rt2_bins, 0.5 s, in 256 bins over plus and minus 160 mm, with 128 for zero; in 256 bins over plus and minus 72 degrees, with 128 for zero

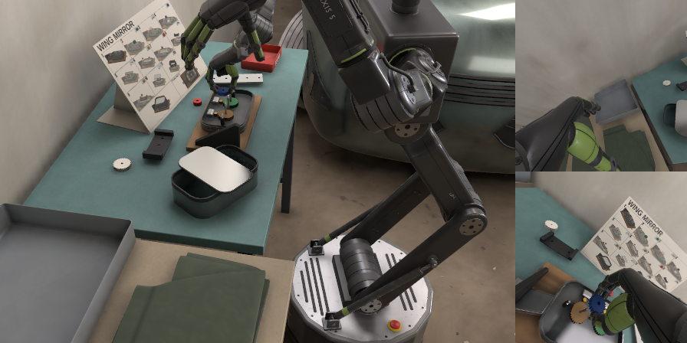R 457 -191 948, -1 0 -100, 95 -31 -1, 27, tips 15 25 124, 24 68 125, 6 68 125, -10 41 57, -21 41 52. L 459 382 1353, 0 0 -100, -100 0 0, 96, tips 15 12 123, 21 -106 124, 4 -106 125, -13 -107 122, -28 -104 102. Base. Camera 474 1226 1791, -7 -77 -63, -100 8 1

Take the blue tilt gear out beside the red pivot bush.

0 189 104 132 128 127 50 224 128 128 128 128 128 128 128 128 128 128 129 128 128 128 128 128 128 128 128 128 128 0 128 128 128 128 128 128 128 128 128 128 128 128 128 128 128 128 128 128
